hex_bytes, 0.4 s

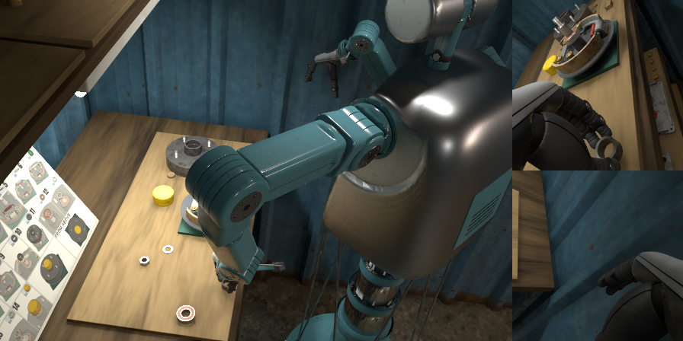R 253 709 1299, 0 100 0, -65 0 76, 96, tips 15 -12 123, 21 106 124, 4 106 125. L -1 911 702, 0 100 -1, 40 -1 -92, 21, tips 15 -28 125, 24 -64 126, 7 -64 125. Base. Camera 962, 5 63 77, 100 -7 0

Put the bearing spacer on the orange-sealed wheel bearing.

8008008008008008000008008008008008008008008008008A84BE4E7800800800EF18007F07FE800800800800800800800800800
